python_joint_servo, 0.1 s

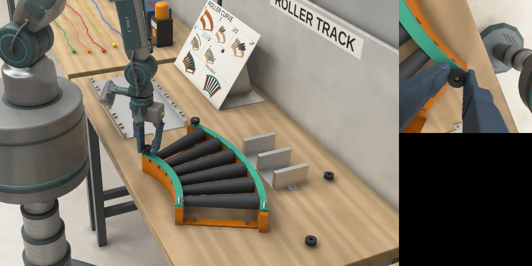R joints 56 31 139 -1 9 -86, 225 -285 935, -1 0 -100, -53 85 0, 26. Torso joints 295. Base. Camera -552 -1433 1838, 56 64 -52, 77 -64 3
arm.servo_j([0.972, 0.546, 2.434, -0.023, 0.164, -1.507])
arm.gripper.move(0.026)
torso.move(0.295)
base.move(0.000, 0.000, 0.000)

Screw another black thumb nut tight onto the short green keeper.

arm.servo_j([0.961, 0.548, 2.429, 0.037, 0.166, -1.014])
arm.gripper.move(0.001)
